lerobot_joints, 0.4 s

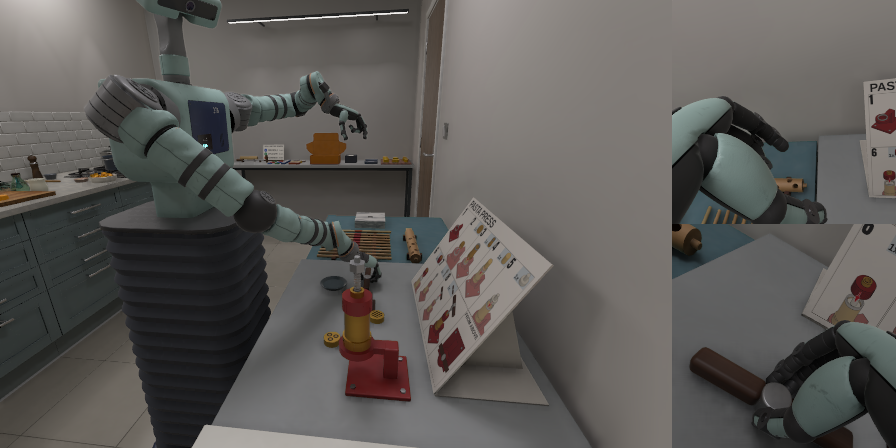R joints 50 2 -78 51 23 -48 112, 486 93 16, 2 34 -94, 100 -6 0, 18, tips 13 21 105, 18 52 106, 3 53 105. L joints 66 80 -45 136 89 -95 142, 438 202 441, 24 -43 -87, -87 -50 0, 34, tips 13 -7 105, 13 -71 105, 5 -36 62. Torso joints 369. Base. Camera 509 -828 499, -12 94 -32, 99 13 -2
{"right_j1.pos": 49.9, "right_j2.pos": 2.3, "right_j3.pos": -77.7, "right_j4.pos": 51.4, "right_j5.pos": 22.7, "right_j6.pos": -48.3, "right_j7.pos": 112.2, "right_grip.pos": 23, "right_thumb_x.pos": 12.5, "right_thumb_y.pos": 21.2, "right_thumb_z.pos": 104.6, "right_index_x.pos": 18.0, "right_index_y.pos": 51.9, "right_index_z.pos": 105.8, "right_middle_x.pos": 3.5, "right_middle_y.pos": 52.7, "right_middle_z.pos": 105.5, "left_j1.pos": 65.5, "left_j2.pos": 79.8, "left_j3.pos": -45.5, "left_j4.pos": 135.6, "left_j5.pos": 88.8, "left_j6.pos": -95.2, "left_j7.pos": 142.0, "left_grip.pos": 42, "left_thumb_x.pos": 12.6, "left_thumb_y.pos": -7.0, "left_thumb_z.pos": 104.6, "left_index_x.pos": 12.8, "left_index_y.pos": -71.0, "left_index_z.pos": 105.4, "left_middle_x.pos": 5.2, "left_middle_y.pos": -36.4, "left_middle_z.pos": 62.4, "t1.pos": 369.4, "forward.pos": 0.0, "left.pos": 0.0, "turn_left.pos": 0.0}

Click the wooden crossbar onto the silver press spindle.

{"right_j1.pos": 50.0, "right_j2.pos": 3.3, "right_j3.pos": -77.1, "right_j4.pos": 53.8, "right_j5.pos": 23.5, "right_j6.pos": -50.2, "right_j7.pos": 112.3, "right_grip.pos": 2, "right_thumb_x.pos": 13.5, "right_thumb_y.pos": 36.2, "right_thumb_z.pos": 100.6, "right_index_x.pos": 17.8, "right_index_y.pos": 42.8, "right_index_z.pos": 103.4, "right_middle_x.pos": 3.5, "right_middle_y.pos": 49.7, "right_middle_z.pos": 103.5, "left_j1.pos": 65.5, "left_j2.pos": 79.8, "left_j3.pos": -45.5, "left_j4.pos": 135.6, "left_j5.pos": 88.8, "left_j6.pos": -95.2, "left_j7.pos": 142.0, "left_grip.pos": 42, "left_thumb_x.pos": 12.7, "left_thumb_y.pos": -7.1, "left_thumb_z.pos": 104.6, "left_index_x.pos": 12.8, "left_index_y.pos": -71.2, "left_index_z.pos": 105.4, "left_middle_x.pos": 5.2, "left_middle_y.pos": -36.2, "left_middle_z.pos": 61.8, "t1.pos": 369.4, "forward.pos": 0.0, "left.pos": -0.1, "turn_left.pos": 0.0}
